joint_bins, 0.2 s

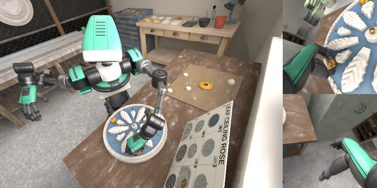R joints 112 129 -42 137 108 -95 33, 285 -414 1021, -2 2 -100, 93 -36 -2, 96, tips 15 -12 123, 21 106 124, 4 107 126, -12 107 121, -28 104 102. L joints 109 9 -83 49 117 -74 -72, 642 -58 839, 14 -3 -99, 30 95 1, 28, tips 14 -26 124, 24 -69 125, 6 -70 125, -10 -43 56, -22 -41 51. Torso joints 109. Base. Camera 930 -107 1486, -68 27 -68, 45 89 -10

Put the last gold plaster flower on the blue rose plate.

128 128 128 128 128 128 128 255 128 128 128 128 128 128 128 128 128 128 128 128 128 128 128 128 128 128 128 128 128 128 72 126 144 133 129 120 130 128 120 131 128 128 128 128 128 128 128 128 128 128
